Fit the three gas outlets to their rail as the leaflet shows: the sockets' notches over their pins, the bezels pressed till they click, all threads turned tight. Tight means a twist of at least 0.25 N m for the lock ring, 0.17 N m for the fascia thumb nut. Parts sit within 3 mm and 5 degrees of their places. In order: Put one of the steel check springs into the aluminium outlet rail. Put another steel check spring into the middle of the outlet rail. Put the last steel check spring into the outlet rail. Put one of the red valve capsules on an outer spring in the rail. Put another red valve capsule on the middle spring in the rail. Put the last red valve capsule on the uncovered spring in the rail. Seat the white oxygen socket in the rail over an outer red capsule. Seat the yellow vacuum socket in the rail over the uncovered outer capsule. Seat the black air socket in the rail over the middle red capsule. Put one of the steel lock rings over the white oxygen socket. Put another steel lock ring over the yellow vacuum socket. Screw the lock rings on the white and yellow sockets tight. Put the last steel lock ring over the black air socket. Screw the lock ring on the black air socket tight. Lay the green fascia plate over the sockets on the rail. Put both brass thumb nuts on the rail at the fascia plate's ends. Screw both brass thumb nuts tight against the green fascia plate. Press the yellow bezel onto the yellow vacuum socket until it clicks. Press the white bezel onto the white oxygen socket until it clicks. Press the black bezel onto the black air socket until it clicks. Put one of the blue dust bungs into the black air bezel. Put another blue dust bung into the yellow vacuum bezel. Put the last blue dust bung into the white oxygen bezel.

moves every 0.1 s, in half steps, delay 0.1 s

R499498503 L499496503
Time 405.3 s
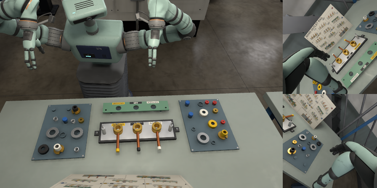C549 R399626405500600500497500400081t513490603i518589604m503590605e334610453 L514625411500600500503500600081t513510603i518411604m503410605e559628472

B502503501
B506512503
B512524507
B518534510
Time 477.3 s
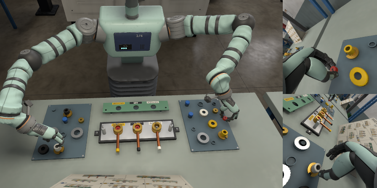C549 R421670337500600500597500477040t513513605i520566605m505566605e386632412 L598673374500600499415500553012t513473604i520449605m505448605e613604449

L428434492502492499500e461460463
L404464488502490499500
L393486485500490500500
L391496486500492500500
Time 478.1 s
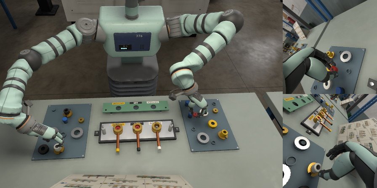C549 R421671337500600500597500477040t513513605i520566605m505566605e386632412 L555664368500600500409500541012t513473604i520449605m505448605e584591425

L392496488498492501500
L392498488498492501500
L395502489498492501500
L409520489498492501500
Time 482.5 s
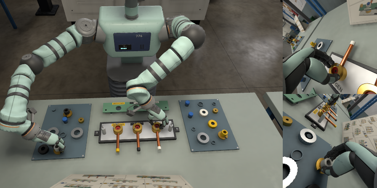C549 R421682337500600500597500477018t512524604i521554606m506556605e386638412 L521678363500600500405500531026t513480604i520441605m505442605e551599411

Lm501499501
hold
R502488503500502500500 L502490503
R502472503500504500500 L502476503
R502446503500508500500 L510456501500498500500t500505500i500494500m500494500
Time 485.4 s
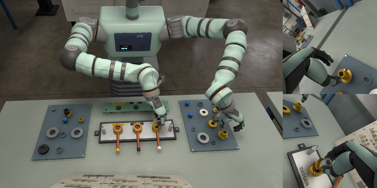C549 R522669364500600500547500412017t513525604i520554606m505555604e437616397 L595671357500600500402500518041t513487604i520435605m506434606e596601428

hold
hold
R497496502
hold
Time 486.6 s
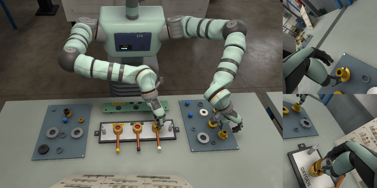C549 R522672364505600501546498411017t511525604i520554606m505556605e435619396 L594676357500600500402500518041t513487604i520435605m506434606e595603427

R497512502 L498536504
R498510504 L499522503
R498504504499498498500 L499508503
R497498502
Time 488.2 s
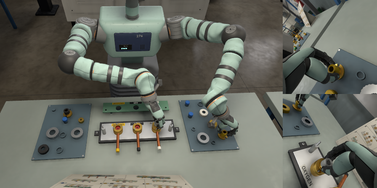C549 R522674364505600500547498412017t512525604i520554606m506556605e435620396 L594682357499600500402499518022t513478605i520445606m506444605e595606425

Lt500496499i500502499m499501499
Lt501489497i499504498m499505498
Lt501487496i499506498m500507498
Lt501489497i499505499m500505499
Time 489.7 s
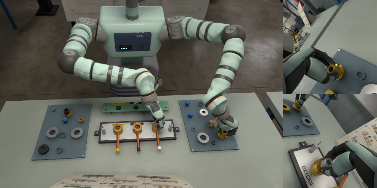C549 R522674364505600501547498412023t512522605i520557606m506558605e435620396 L594682357499600500402499518019t513476604i520446605m505445605e595606425

Rt500494500i500506500m500506500
Rt501495500m500503500
Ri500501499m500499500
hold
Rm500499500
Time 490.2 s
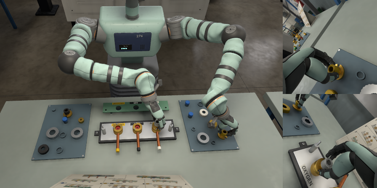C549 R522674364505600500547498412034t513516605i520563605m506563605e435620396 L594682357499600500402499518019t513476604i520446605m505445605e595606425

R499490503 L498492501499504498500
R499476503500498500500 L498484501499508498500
R490456503500496500500t500497500i500503500m500503500 L498470504500516500500
R476436507500494500500 L498454504500524500500
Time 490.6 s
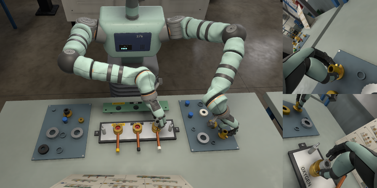C549 R521670364505600501548498412035t513515605i520563605m506563605e434618396 L594679357500600500403500524019t513476604i520446605m505445605e597604427

R451440516500492500500 L496444505500530500500
R417468522498488501500 L495438503500536500500t502486496i499506499m500507498
R399492526499486503500 L488440503500536500500t502484495i498507498m500508497
R392502526501488502500 L478444502500536500500t502483495i498508498
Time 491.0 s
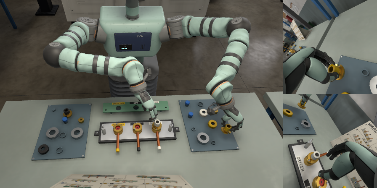C549 R506662368504600500555497417040t513513605i520566605m506565605e417614399 L593667357500600500412500548019t513476604i520446605m505445605e602601435

R392504526501488502500 L466454502500536500500m500509496
R394502526502486503500 L457468503500536500500
R395502528502486503500 L451480504500536500500
R394502529501488502500 L448488506500536500500
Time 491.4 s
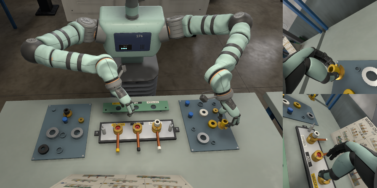C549 R483663373503600500563498423040t513513605i520566605m506565605e394615408 L585661357500600500429500570018t513476604i519446605m506445605e604599438

R393504527501488502500 L445494505500538500500
R393504527502486503500e417492576 L447496504501536502500
R393504527502486503500 L447496504501536502500
R394502526501488502500 L447496504498536501500
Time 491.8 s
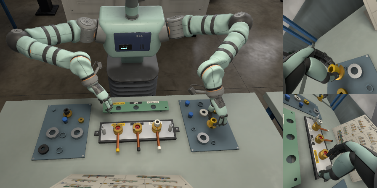C549 R460664379502600500571498429040t513513605i520566605m506565605e375614426 L573660358501600501451500587018t513476604i519446605m506445605e604600438

R395502528501488502500 L447498504498536501500
R394502526502488503500 L447496504501538502500
R399506526502488503500 L447496504501536502500
R405514525501488502500 L448498503498536501500
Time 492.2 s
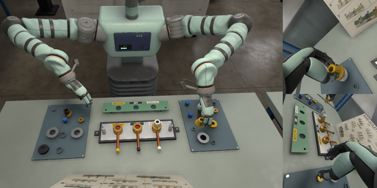C549 R440665383501600500576499435040t513513605i520566605m506565605e366613442 L562660358500600501474500597018t513476604i519446605m506445605e604601437

R425520519501490502500 L449498505498536501500e490502487
R460526510501494502500 L449496505501536502500
R486522504501496502500 L448496503501536502500t500483495
R497510502 L448496503500536500500
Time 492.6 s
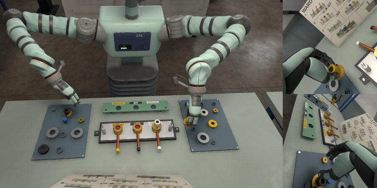C549 R427670386501600500580500440040t513513605i520566605m506565605e362611454 L551660359500600500502500600018t513476604i519446605m506445605e602601435

L448496503500538500500
L449496505501538502500
L448496506499536503500
L448496506498536501500
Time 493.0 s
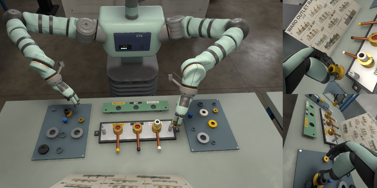C549 R427671386500600500580500441040t513513605i520566605m506565605e362611454 L537660359500600500533499594018t512476604i519446605m506445605e599603430

L448496503500536500500
L448496503501536502500
L447498504499536503500
L448498506498536501500
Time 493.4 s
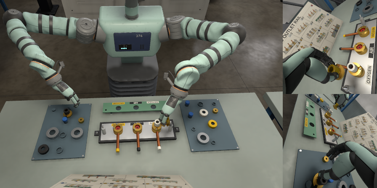C549 R426671386500600500580500441040t513513605i520566605m506565605e362611454 L525660359500600500558499582018t512476604i519446605m506445605e595606425

L449496505500536500500
L449496505500536500500
L447496504500536500500
L447496504501536502500e464520471
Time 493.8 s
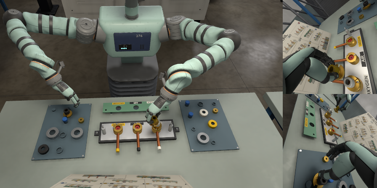C549 R426671386500600500580500441040t513513605i520566605m506565605e362611454 L514660359501600500578499563018t512476604i519446605m506445605e589610419

L447496504499536503500e462520472
L448498506498536501500
L449498505498536501500
L449496505500536500500
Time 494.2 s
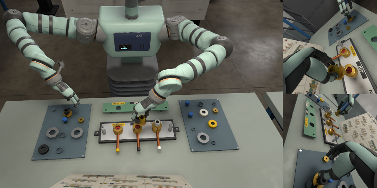C549 R426671386500600500580500441040t513513605i520566605m506565605e362611454 L502660360500600500592500539018t512476604i519446605m506445605e580615413

L449496505500536500500
L449496505498536501500
L449496505498536501500
L448496506500536500500
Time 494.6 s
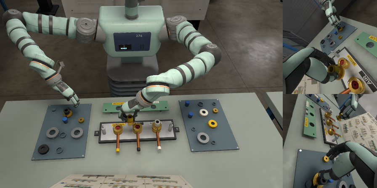C549 R426671386500600500580500441040t513513605i520566605m506565605e362611454 L491660360501600500599499515018t512476604i519446605m506445605e572619409

L449504505500536500500
L455514504498536501500
L467524504498536501500
L481530504500534500500
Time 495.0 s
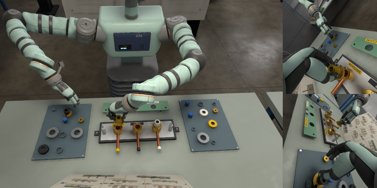C549 R426671386500600500580500441040t513513605i520566605m506565605e362611454 L480664360500600500599500483018t512476604i519446605m506445605e554625405

L493528504500526500500e457536498
L499520503498518501500e471532499
L502510503498510501500
hold
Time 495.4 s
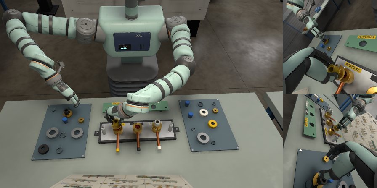C549 R426671386500600501580500441040t513513605i520566605m506565605e362611454 L479669360500600500595500468018t512476604i519446605m506445605e548631405

hold
hold
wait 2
L505496504
L507496503
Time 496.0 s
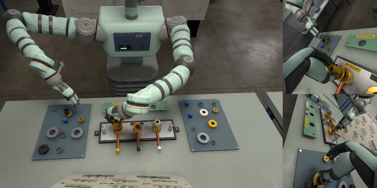C549 R426671386500600500580500441040t513513605i520566605m506565605e362611454 L479669360500600500595500468018t512476604i519446605m506445605e549631405

hold
hold
Lt502483494m499508497
R501496502
R495496499500496500500 L503502505499500498500
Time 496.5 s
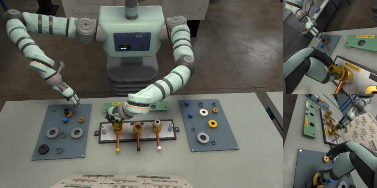C549 R426671386500600500580500441040t513513605i520566605m506565605e362611454 L479669360500600500595500469018t512476604i519446605m505445605e549631405

R484496493500492500500 L504508507501498497500
R470504485498488501500 L503510505
R460512480498484501500 L502512503
R470528485500488500500 L502512503
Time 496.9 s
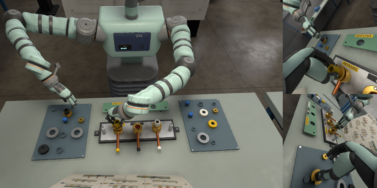C549 R423671384500600500584500445040t513513605i520566605m506565605e362611454 L479671361501600500595499469018t513476604i519446605m505445605e549632405

R490546495 L502510503
R500542500 L502504503500498500500
R502526503 L502498503500496500500
R502512503
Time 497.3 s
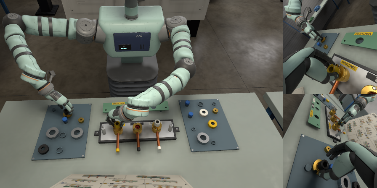C549 R418681382500600500586500450040t513513605i520566605m506565605e362614451 L479674361501600500595499470018t513476604i519446605m505445605e550634405

hold
hold
Rt500503500i500499500m500498500
Rt500506500i500495500m500495500
hold
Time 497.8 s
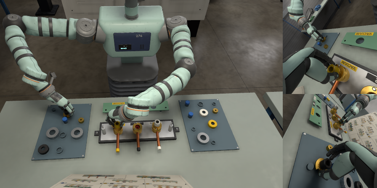C549 R418682382500600500586500450036t513515605i520565605m506564605e362614451 L479674361501600500596499471018t512476604i519446605m505445605e550634405

Rt500505500m500495500
Rt500505500i500496500m500495500
Rt500505500i500496500m500495500
Rt500505500i500496500m500495500
